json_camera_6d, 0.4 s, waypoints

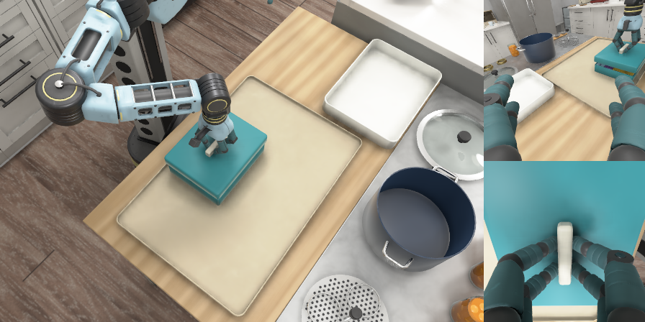R -67 -48 1101, -2 45 89, -81 -53 25, 9, tips 19 -12 130, 19 13 131, -19 13 131, -19 -12 130. L 144 -483 1172, 16 97 -20, -98 18 6, 112, tips 19 66 131, 19 -66 131, -19 -66 131, -19 66 131. Base. Camera 1065, 2 -46 -89
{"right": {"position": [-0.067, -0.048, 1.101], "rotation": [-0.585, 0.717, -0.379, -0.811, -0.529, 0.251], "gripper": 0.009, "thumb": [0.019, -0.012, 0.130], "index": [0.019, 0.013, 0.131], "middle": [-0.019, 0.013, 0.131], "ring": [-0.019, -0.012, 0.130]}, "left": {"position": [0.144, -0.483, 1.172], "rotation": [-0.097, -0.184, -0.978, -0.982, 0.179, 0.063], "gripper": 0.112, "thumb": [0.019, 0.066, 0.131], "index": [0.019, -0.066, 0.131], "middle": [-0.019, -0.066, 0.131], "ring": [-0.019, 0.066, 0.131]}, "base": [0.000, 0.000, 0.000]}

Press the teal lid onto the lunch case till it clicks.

{"right": {"position": [-0.068, -0.042, 1.115], "rotation": [-0.585, 0.720, -0.374, -0.811, -0.527, 0.255], "gripper": 0.000, "thumb": [0.019, 0.013, 0.116], "index": [0.019, -0.023, 0.106], "middle": [-0.019, -0.023, 0.107], "ring": [-0.019, 0.023, 0.107]}, "left": {"position": [0.144, -0.483, 1.172], "rotation": [-0.096, -0.183, -0.978, -0.982, 0.178, 0.063], "gripper": 0.112, "thumb": [0.019, 0.066, 0.131], "index": [0.019, -0.066, 0.131], "middle": [-0.019, -0.066, 0.131], "ring": [-0.019, 0.066, 0.131]}, "base": [0.000, 0.000, 0.000]}
